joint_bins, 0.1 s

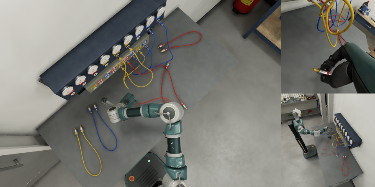R joints 109 43 -129 99 -114 94 -37, 565 -313 86, 12 -13 -98, 8 -99 14, 9, tips 13 26 126, 25 48 125, 6 52 126, -10 43 56, -22 42 50. Torso joints 681. Base. Camera 328 -201 1322, 16 -15 -97, -69 -72 0

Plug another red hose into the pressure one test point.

121 132 130 131 123 123 130 0 128 127 128 128 128 128 128 128 128 128 128 128 128 128 128 129 128 128 128
